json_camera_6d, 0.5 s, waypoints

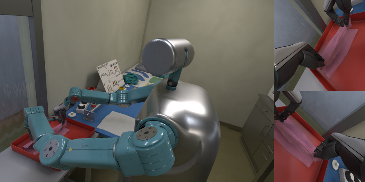R -459 186 971, -7 92 39, -95 -17 24, 0, tips 14 39 125, 22 50 125, 4 49 127. L -523 248 821, -9 93 35, 74 30 -61, 0, tips 14 -39 125, 21 -49 125, 4 -49 125. Base. Camera 724, 17 -89 -41
{"right": {"position": [-0.459, 0.186, 0.971], "rotation": [-0.290, 0.354, -0.889, -0.955, -0.172, 0.243], "gripper": 0.000, "thumb": [0.014, 0.039, 0.125], "index": [0.022, 0.050, 0.125], "middle": [0.004, 0.049, 0.127]}, "left": {"position": [-0.523, 0.248, 0.821], "rotation": [0.671, -0.203, 0.713, 0.736, 0.297, -0.608], "gripper": 0.000, "thumb": [0.014, -0.039, 0.125], "index": [0.021, -0.049, 0.125], "middle": [0.004, -0.049, 0.125]}, "base": [0.000, 0.000, 0.000]}

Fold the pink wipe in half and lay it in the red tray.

{"right": {"position": [-0.449, 0.201, 0.974], "rotation": [-0.297, 0.354, -0.887, -0.955, -0.127, 0.269], "gripper": 0.000, "thumb": [0.020, 0.075, 0.108], "index": [0.019, 0.030, 0.115], "middle": [0.005, 0.036, 0.119]}, "left": {"position": [-0.516, 0.259, 0.823], "rotation": [0.671, -0.205, 0.713, 0.740, 0.253, -0.624], "gripper": 0.000, "thumb": [0.019, -0.074, 0.108], "index": [0.018, -0.026, 0.114], "middle": [0.005, -0.038, 0.119]}, "base": [0.000, 0.000, 0.000]}
